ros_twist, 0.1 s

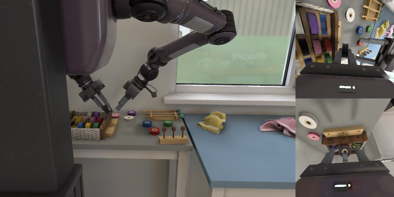R 444 -101 125, 1 65 -76, -100 2 0, 68. L 449 -32 116, -1 -61 -79, -1 -79 61, 17. Camera -468 -228 411, 96 0 -27, 0 -100 1

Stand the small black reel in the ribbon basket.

right_twist: {linear: {x: -0.034, y: -0.178, z: -0.055}, angular: {x: -0.67, y: 0.01, z: -0.01}}
right_gripper: {position: 0.068}
left_twist: {linear: {x: 0.001, y: 0.095, z: 0.000}, angular: {x: 0.62, y: -0.02, z: 0.00}}
left_gripper: {position: 0.000}
